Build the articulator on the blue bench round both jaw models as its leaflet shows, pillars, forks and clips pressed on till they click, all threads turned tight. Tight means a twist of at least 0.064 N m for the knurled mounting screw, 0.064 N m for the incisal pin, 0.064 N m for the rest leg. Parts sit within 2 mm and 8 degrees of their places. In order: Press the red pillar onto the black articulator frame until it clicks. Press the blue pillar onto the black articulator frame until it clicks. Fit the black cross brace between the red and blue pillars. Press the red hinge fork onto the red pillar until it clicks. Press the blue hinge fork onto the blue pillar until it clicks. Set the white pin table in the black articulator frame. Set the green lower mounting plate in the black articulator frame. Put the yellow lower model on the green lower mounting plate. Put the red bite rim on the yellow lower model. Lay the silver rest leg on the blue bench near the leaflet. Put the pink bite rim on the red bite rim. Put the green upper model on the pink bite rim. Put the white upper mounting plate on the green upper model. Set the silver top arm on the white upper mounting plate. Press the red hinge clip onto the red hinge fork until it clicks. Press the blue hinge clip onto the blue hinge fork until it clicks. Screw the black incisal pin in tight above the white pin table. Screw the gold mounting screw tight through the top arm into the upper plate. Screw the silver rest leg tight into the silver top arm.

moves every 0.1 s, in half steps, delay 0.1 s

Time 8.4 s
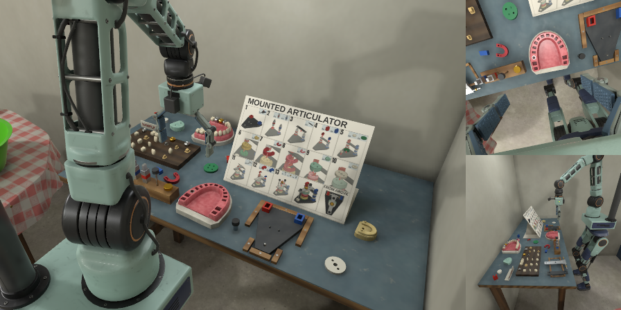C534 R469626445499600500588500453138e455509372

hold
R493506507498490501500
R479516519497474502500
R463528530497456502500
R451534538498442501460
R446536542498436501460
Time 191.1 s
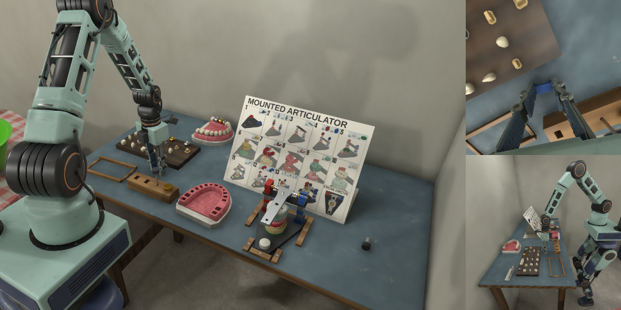C534 R435680496500600500578500437031e422537448

hold
hold
hold
R502480499
R505460497500502500500
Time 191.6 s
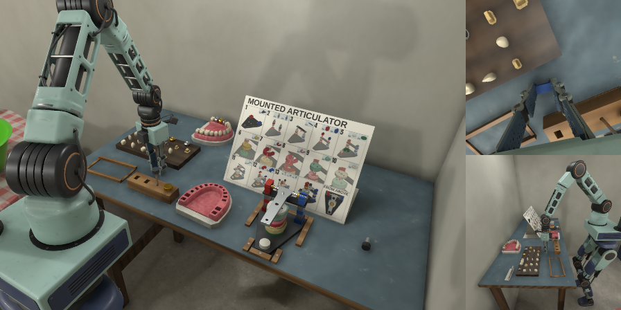C534 R435680496500600500578500437030e422537448

R523452487500508500500
R545456477500514500500
R566458465500522500500
R578462459500526500500
R585464454498528501500
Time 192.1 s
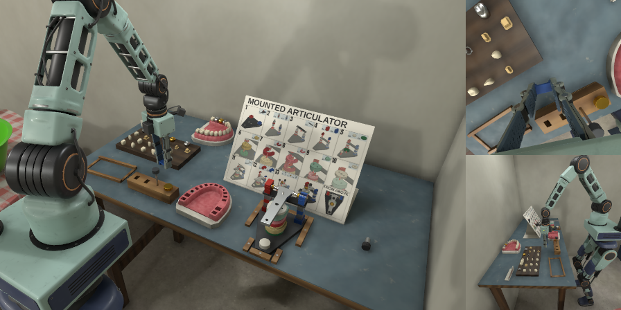C534 R444668492500600501571500429030e424529440

R585466454497528499500
R586466453499528498500
R585466454499528498500
R585468451499528498500
R585468454499528498500
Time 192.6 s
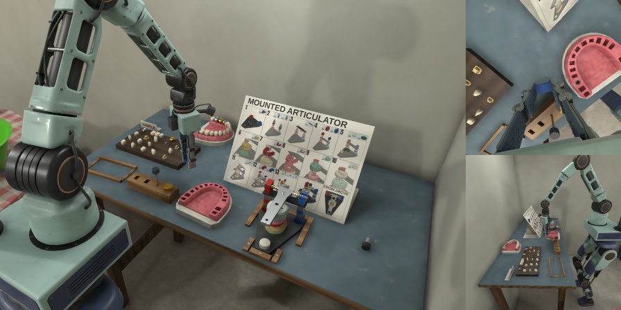C534 R465659480500600501551500414030e432524431

R583468455500528500500
R588468454500530500500
R586470453499530498500
R586470453499528498500
R586470453497528499500
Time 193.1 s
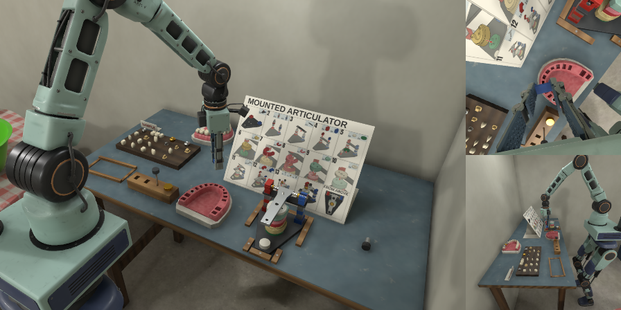C534 R492649466501600500523500403030e439522424

R586474453500530500500
R585480454500530500500
R588484452499530498500
R589490453499530498500
R588498452500530500500
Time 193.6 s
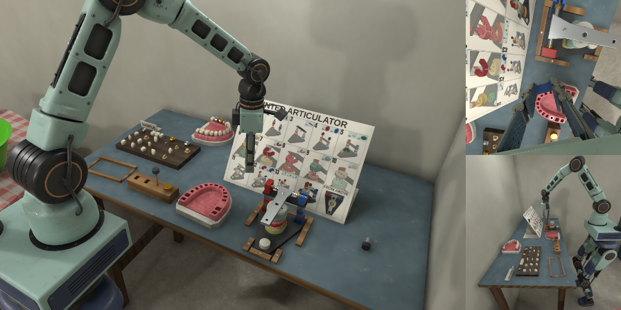C534 R516643453500600499495499400030e449525423

R590506451500530500500
R590512451501530497500
R586518453501530497500
R582522456501528497500
R571524461499524498500
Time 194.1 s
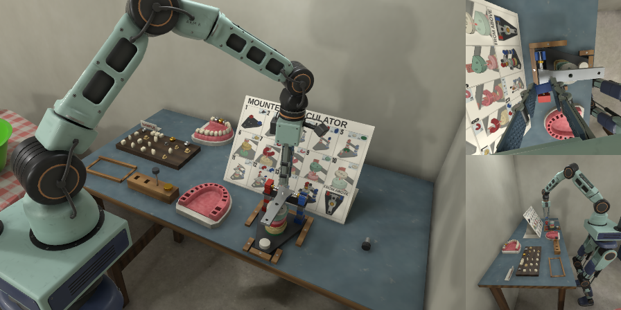C534 R541645440500600499466499406030e464535423

R553518471500518500500
R527510486501510497500
hold
hold
hold
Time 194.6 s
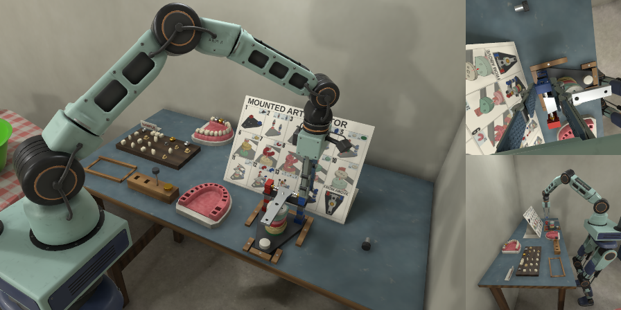C534 R552649434500600499453499412030e473543422

hold
R498502504501500502500
R496506508
R496508505
R497508502
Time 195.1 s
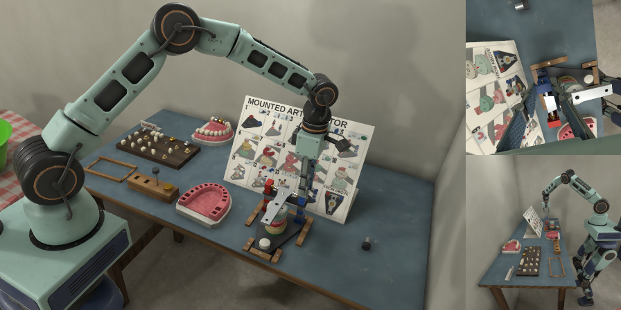C534 R552649434500600499453500412030e473543422

R498510501
R500512500
R500510500
R500510500
hold
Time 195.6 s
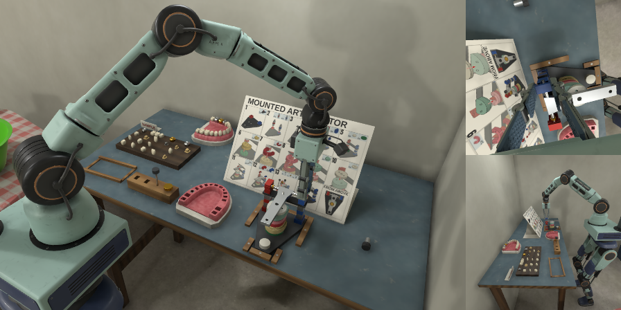C534 R552652435500600499453499412030e473544423

hold
hold
R500504500
R500508500
R500510500
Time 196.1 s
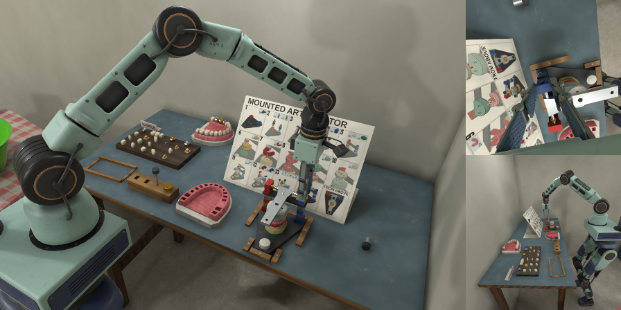C534 R551653435500600499453500412030e474544423

R500510500
R500516500
R500520500
R500524500
R500528500
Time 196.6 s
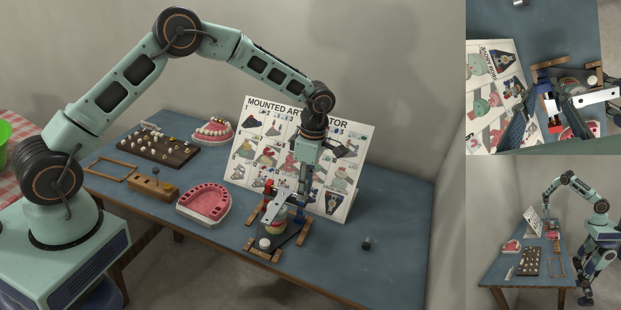C534 R552654435501600500453500412030e474544423

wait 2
R500532500
R500536500
R500540500
R500544500
hold
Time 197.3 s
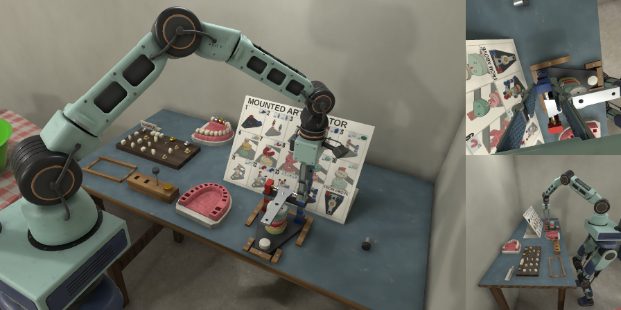C534 R552654435501600500453500412030e474545423

hold
R500520500
R500502500
R500498500
hold
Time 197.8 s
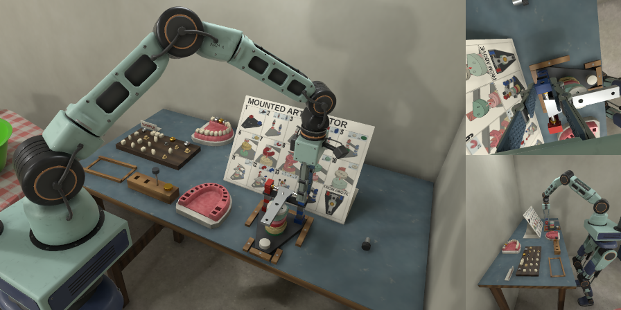C534 R552654435500600500453500412030e474544423

hold
R500498500500500500513
hold
hold
hold
hold
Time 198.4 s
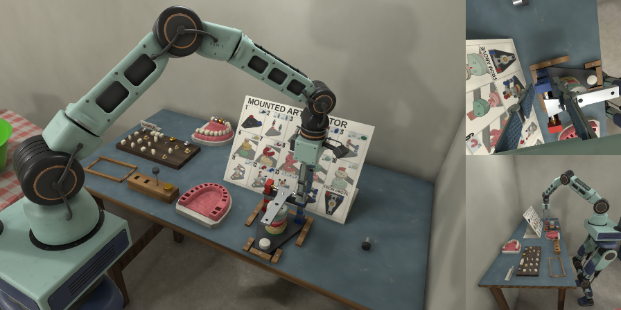C534 R551653435500600500453500412042e474544423

R500502500
hold
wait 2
R500478500
R497456502
R478456507500494500500
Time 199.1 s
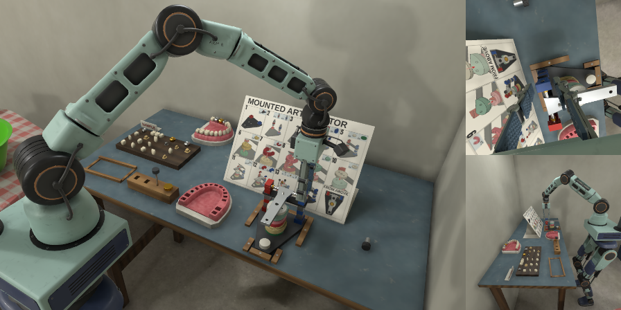C534 R552650435500600500453500412043e473543422

R456472513500488500500
R431480520500482500500
R410484525500476500497
R403488528500472500500
R401492529501472502500
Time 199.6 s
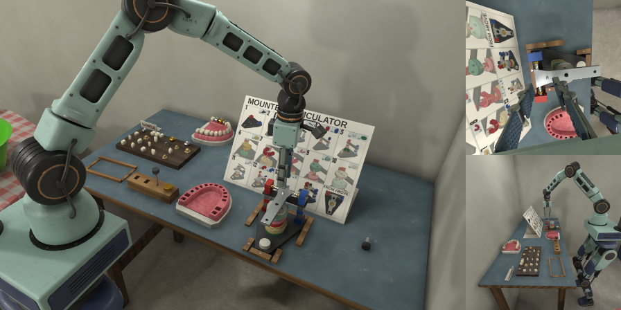C534 R534643440501600500468501405040e461532421

R399496530501472502500
R399498530500472500500
R401500532498474501500
R399502530499474503500
R401504529499472503500
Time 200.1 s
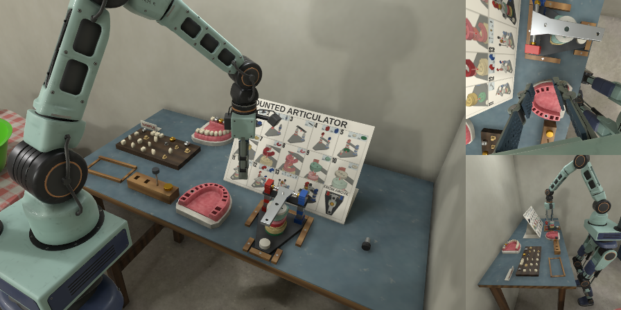C534 R506642448501600501494501400040e444520417

R401506529499472503500
R399506530498472501500
R401506532500474500500
R399508530501474502500
R398508528499472503500
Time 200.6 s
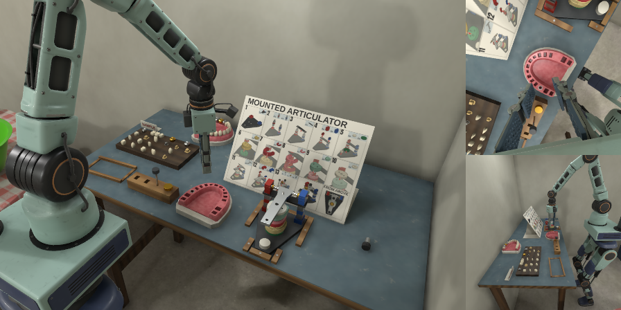C534 R478644456501600501520500402040e431514412

R401508529498472501500
R399510530498474501500
R403512528500474500500
R406514528500474500500
R423512522499478503500
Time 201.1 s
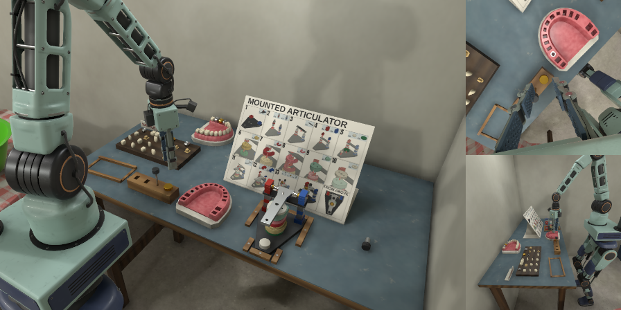C534 R454647463501600500543499410040e423512411

R444510517499484503500
R471506508
R489502502500498500500
R500500500
hold
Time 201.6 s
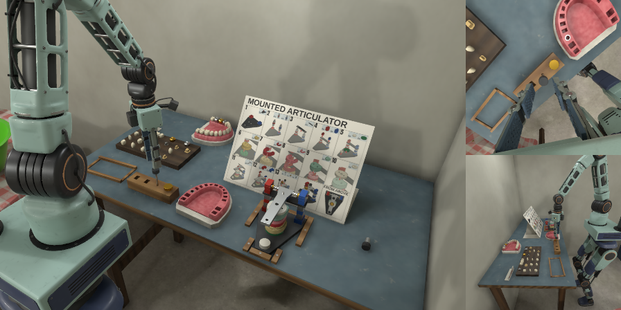C534 R440649466501600499554499416040e419513412

hold
hold
R503518501501500502500
R503538501
R503542501
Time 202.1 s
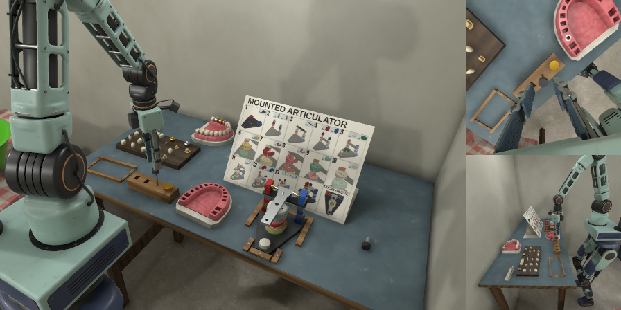C534 R441651466501600500554500416040e420513413

R501534502
R500520500501500502500
hold
hold
R500498500500500500477
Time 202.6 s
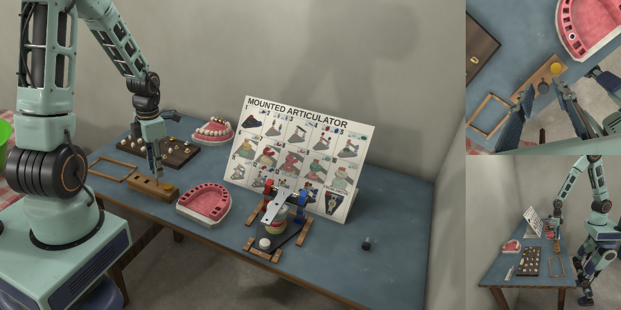C534 R441658466500600500554500416040e422516420

hold
hold
hold
hold
hold
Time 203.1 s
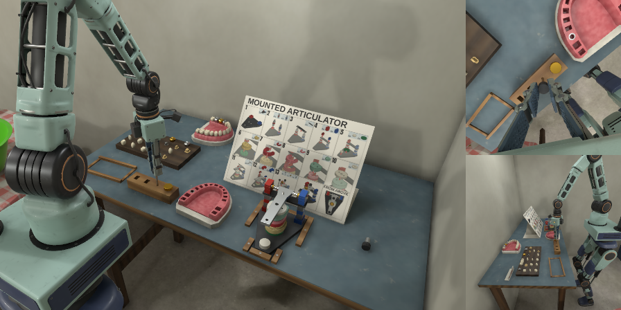C534 R441657466500600500554500416021e422516419

R500500500500500500495
hold
hold
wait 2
R500474500
R500446500
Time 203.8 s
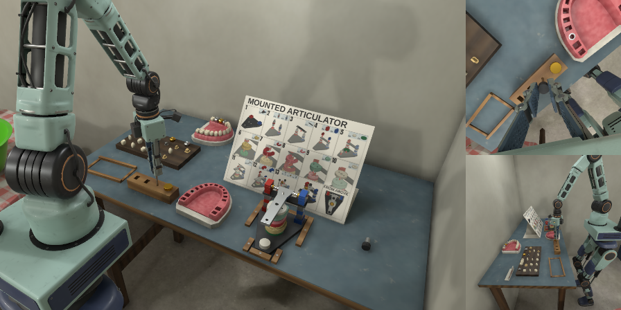C534 R441658466500600500554500416021e422516419

R501438497
R508442494500494500500
R529452482498478501500
R552460467497462499500
R573468450497448499500
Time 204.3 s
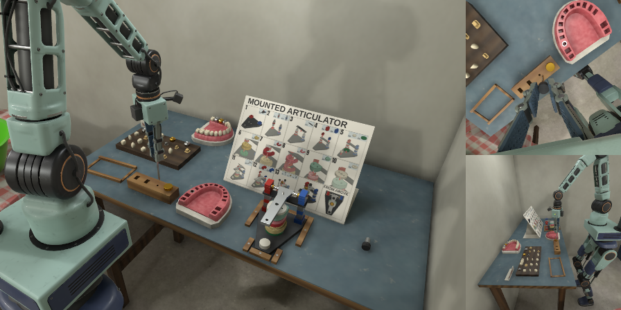C534 R445642464499600500563500423021e420511407

R584474442497438499500
R587478440497436499500
R589482439498434497500
R589486439499434496500
R591486438498434497500
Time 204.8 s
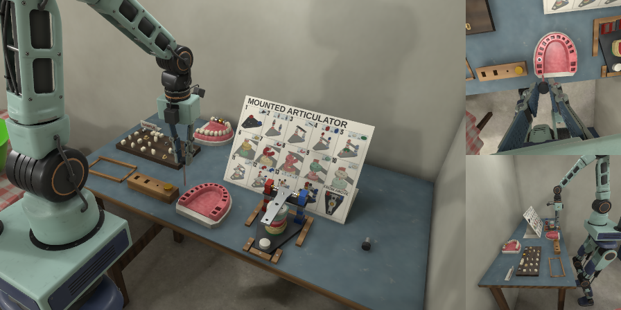C534 R469635448500600500596499471021e424509398

R591486438499434498500
R589488439499434498500
R588488437501434497500
R588488437501432497500
R588490437501434497500
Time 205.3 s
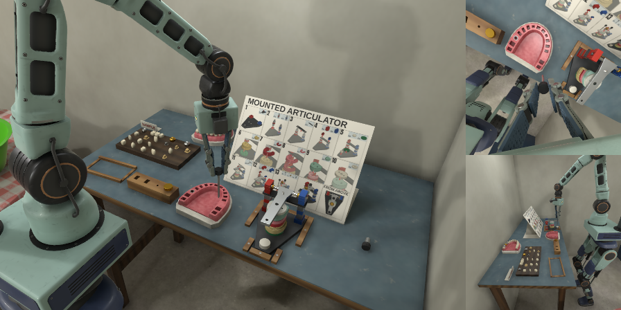C534 R494631431501600501594498533021e430510396

R591490438501434497500
R591490438501434497500e544516508
R586492441499436496500
R571496451498446497500
R553498464499460498500
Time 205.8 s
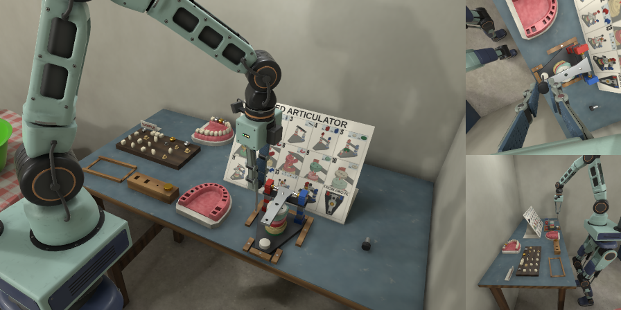C534 R518629414502600504559496581021e442513397

R528500481501478497500
R508500494
hold
R498500501500500500500
R500500500
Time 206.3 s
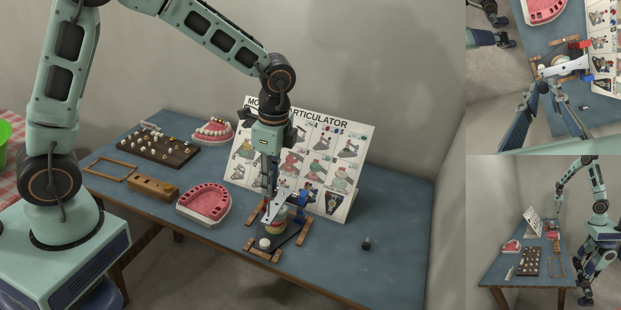C534 R524629411503600504547495588021e447515396

hold
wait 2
R500502500
R498506501499500503500
R497510502
R499512503
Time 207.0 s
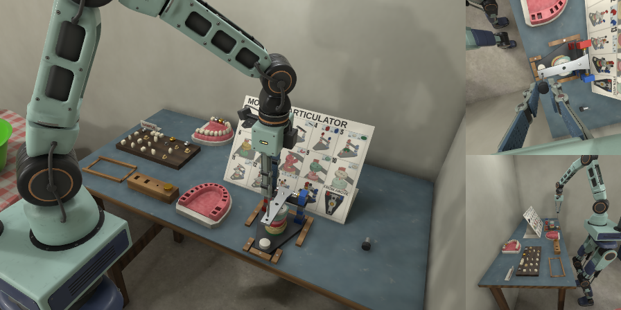C534 R524629411502600504547495588021e447515397

R500510500
R500508500
R500508500
R500508500
R500508500
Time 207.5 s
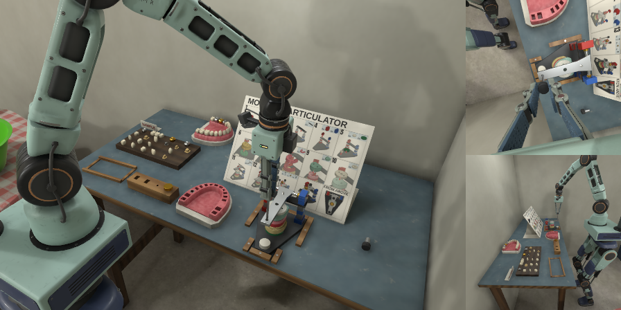C534 R523632411501600504547496588021e449516397

hold
R500502500
hold
hold
R500512500
R500526500
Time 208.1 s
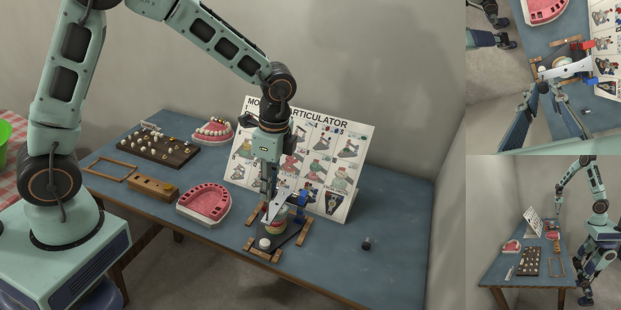C534 R523633411501600504547496588021e449516398

R500536500
R500538500
R500538500
R500538500
R498536501
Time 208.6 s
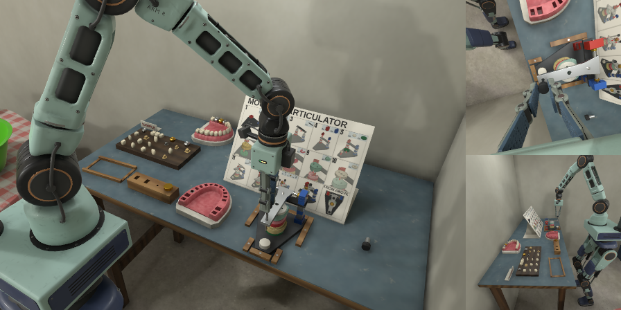C534 R523642411501600504547496588021e454519399

R500530500
R501522502
R500518500
R500512500
R500508500
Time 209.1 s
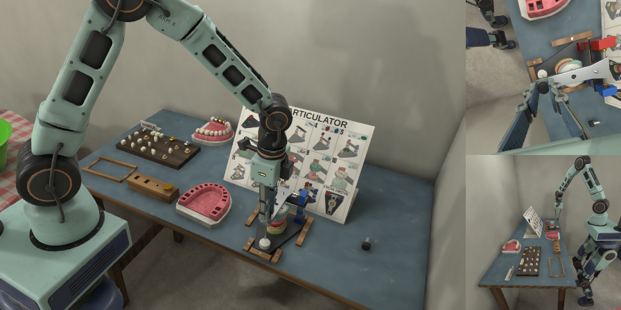C534 R523650411501600504547496588021e458521401

R500508500
R500506500
R500504500
hold
hold
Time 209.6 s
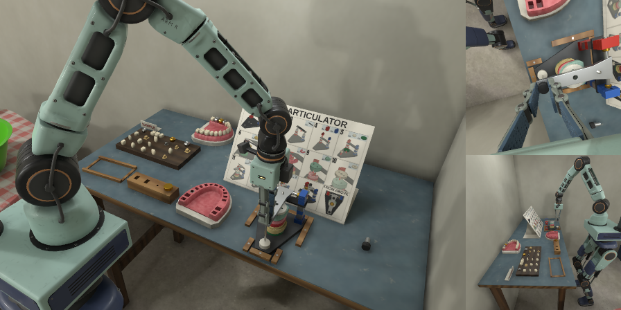C534 R523652411501600504547496588021e459522401

R501502502500548500500
R499502503500598500500
R499502503500618500500e488504542
R499500503500618500500
R501500502500618500500
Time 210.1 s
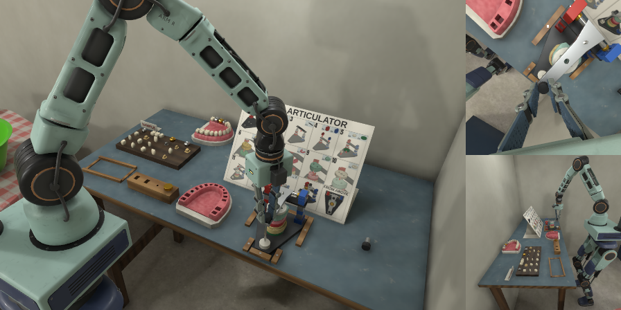C534 R523652411503600503588496548021e457522406

R500498500500616500500
R501496502499616498500e485514549
R501496502499616498500
R500498500501618497500
R500498500501616497500e489522551
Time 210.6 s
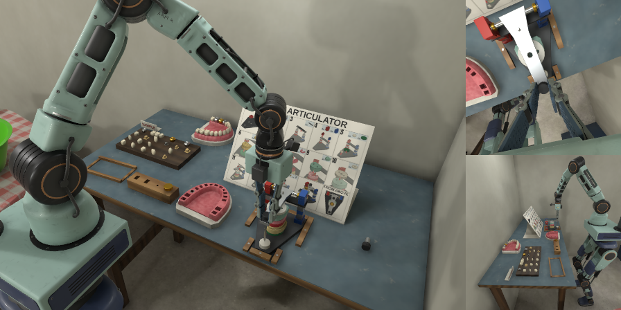C534 R524652411503600499574497433021e454526418

R500500500499614498500
R498500501499616498500
R500500500499618498500
R500500500500618500500e500538549
R501500502500616500500
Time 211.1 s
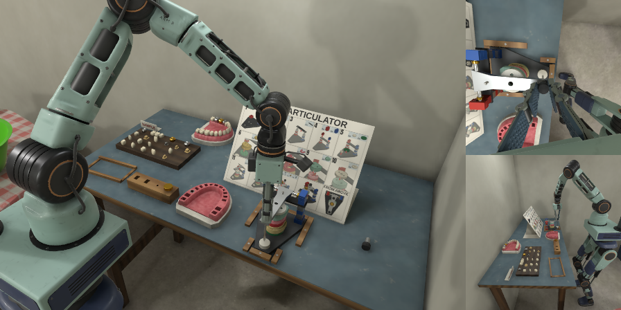C534 R524652411500600496472496404021e452533431

R501500502500614500500
R499500503502618499500
R499500503501616497500e502538535
R499500503502614499500
R499500503500616500500
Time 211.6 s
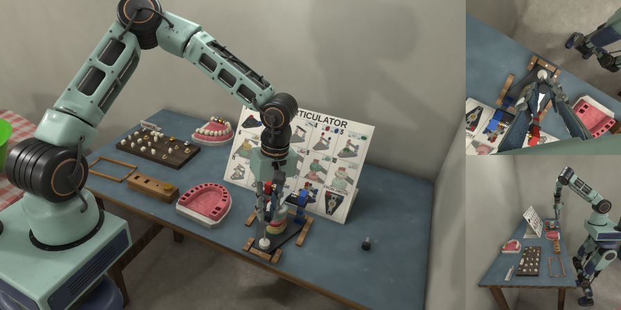C534 R524652411497600497404496471021e453543442

R499502503502616499500e503536525
R498502501502618499500
R499500503500616500500
R499502503500616500500e500532522
R499502503502616499500
